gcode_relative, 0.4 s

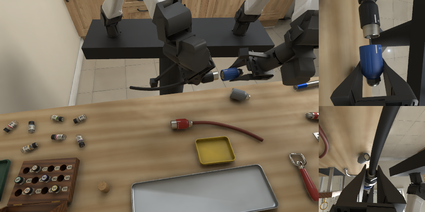R 408 39 896, -21 66 -72, -98 -17 12, 23. L 392 165 907, -34 -40 -85, -89 -16 43, 39. Camera 833 -88 1344, -58 0 -82, 1 100 -1

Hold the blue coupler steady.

T1 G91 G1 X-0.7 Y6.8 Z-4.3 A0.0 B1.3 C-1.5 S13.0
T2 G91 G1 X0.0 Y0.0 Z0.0 A0.0 B0.0 C0.0 S28.5
